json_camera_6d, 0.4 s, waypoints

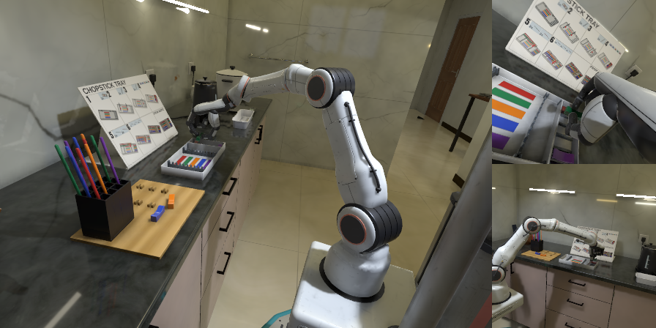R -197 -113 1181, -28 85 45, -91 -38 16, 2, tips 24 49 155, 26 80 157, 9 64 89, -14 61 79, -31 60 72. Base. Camera 1309, 9 -90 -42
{"arm": {"position": [-0.197, -0.113, 1.181], "rotation": [-0.302, 0.365, -0.881, -0.912, -0.380, 0.155], "gripper": 0.002, "thumb": [0.024, 0.049, 0.155], "index": [0.026, 0.080, 0.157], "middle": [0.009, 0.064, 0.089], "ring": [-0.014, 0.061, 0.079], "little": [-0.031, 0.060, 0.072]}, "base": [0.000, 0.000, 0.000]}

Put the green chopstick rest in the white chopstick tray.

{"arm": {"position": [-0.198, -0.100, 1.186], "rotation": [-0.303, 0.371, -0.878, -0.914, -0.374, 0.157], "gripper": 0.000, "thumb": [0.026, 0.057, 0.151], "index": [0.027, 0.073, 0.153], "middle": [0.009, 0.064, 0.089], "ring": [-0.014, 0.060, 0.080], "little": [-0.031, 0.060, 0.072]}, "base": [0.000, 0.000, 0.000]}
